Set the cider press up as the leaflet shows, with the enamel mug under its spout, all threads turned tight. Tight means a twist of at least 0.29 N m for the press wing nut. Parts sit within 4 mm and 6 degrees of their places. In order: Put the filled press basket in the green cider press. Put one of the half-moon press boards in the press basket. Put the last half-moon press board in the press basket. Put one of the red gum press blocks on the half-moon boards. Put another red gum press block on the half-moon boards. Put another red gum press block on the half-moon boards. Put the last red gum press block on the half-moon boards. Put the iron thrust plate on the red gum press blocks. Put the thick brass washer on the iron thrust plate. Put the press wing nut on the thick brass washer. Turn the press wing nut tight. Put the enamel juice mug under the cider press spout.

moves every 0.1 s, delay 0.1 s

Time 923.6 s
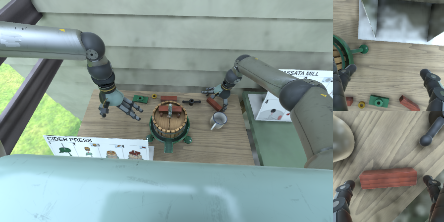C562 R580691364492600496438498578126t500428645i523602630m500571647r477602629e598584302 L448642318501597474400502505118t500569645i523402633m500433647r477398629e389538305

hold
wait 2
Rt500504500m500497500
Rt500507500m500493500
Rt500510500m500491500
Rt500510500m500490500
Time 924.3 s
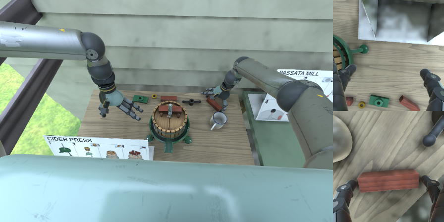C562 R580692364492600497438498578116t500433645i523602630m500566647r477602629e598585302 L448642318501597474400503505118t500569645i523402633m500433647r477398629e389538305

Rt500500501m500497501
Rt500504501i500498502m500490502r500497503
Rt500511502i500495504m500479502r500494505
Rt500516502i500492506m500474501r500494505
Ri500493505r500494505
Rt500518501i500494505m500474500r500494505
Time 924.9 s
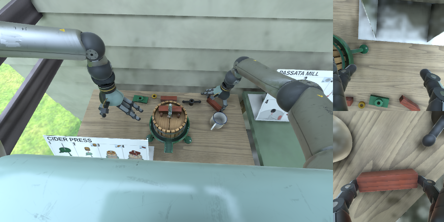C562 R580692364492600497438498578103t500438646i523597634m500558648r477598634e598585302 L448642318501597474400503505118t500569645i523402633m500433647r477398629e389538305

Ri500493504r500493505
Rt500517501i500493504
Ri500494504m500473500
Ri500493504r500496502
Ri500493504r500495503
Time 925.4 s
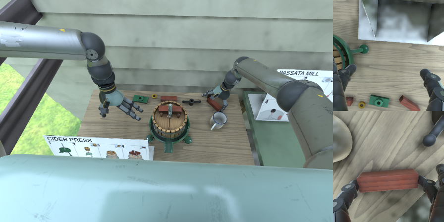C562 R580692364492600497438498578102t500439646i523587640m500558648r477589639e598585302 L448642318501597474400503505118t500569645i523402633m500433647r477398629e389538305

R499494499
R499484499i500496502r500495503
R497471498500499500500
R494460495500497500500
R488454493500495501500
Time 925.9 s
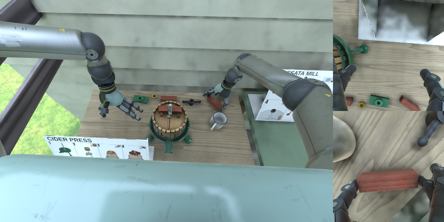C562 R579686364492600497437497578102t500438646i523580644m500558648r477583643e601582301 L448642318501597474400503505118t500569645i523402633m500433647r477398629e389538305

R481451491500493501500e512475503
R476450490500491500500e508466507
R475450489499491500500e504461508
R476452488499491500500e501459508
R475451489499491500500e496456510
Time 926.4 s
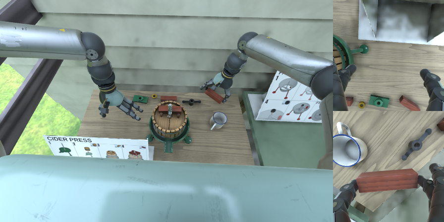C562 R569660360492600496427497569102t500438646i523579645m500558648r477582644e610566301 L448642318501597474400502505118t500569645i523402633m500433647r477398629e389538305

R476452489499491500500e493455509
R475450489500490500500e492452506
R475450488500490500500e488451505
R475451489499490500500e484451504
R474451489499490501500e480449502
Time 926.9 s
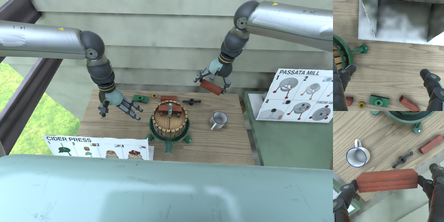C562 R556634354493600495416497555102t500438646i523579645m500558648r477582644e608541304 L448641318501597474400502505118t500569645i523402633m500433647r477398629e389538305

R473453487499490500500e480454499
R470456484500490500500e479458497
R466463479500490500500e479467498
R462472474499490500500e479478501
R458482471499489500500
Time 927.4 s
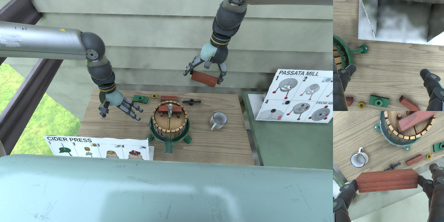C562 R541610346494600494408497538102t500438646i523579645m500558648r477582644e598517303 L448641318501597474400503505118t500569645i523402633m500433647r477398629e390538305

R457491470500490500500
R456496467500490500500
R459500465499490501500
R461504461499490501500e476500508
R467510458500491500500e477502508
